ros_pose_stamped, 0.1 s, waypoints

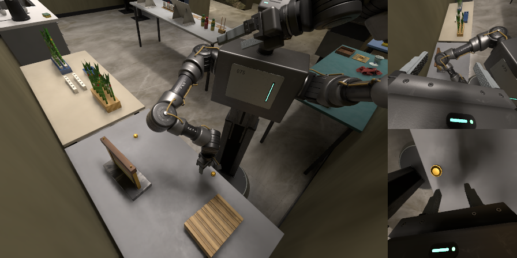R 340 -87 59, 0 0 -100, 95 -32 0, 56. L 363 -70 750, -10 -82 -57, -88 34 -33, 110. Base. Camera 857 29 944, -63 -25 -74, -42 91 6
right_pose: {position: {x: 0.3402, y: -0.0872, z: 0.0592}, orientation: {x: 0.811, y: 0.585, z: -0.001, w: 0.002}}
right_gripper: {position: 0.0557}
left_pose: {position: {x: 0.3626, y: -0.0695, z: 0.7504}, orientation: {x: 0.436, y: -0.770, z: 0.373, w: 0.278}}
left_gripper: {position: 0.1100}
base: {forward: 0.0000, left: 0.0000, turn_left: 0.000}

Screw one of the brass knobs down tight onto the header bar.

right_pose: {position: {x: 0.3324, y: -0.0592, z: 0.0591}, orientation: {x: 0.811, y: 0.585, z: 0.001, w: 0.001}}
left_pose: {position: {x: 0.3627, y: -0.0690, z: 0.7501}, orientation: {x: 0.437, y: -0.769, z: 0.375, w: 0.279}}
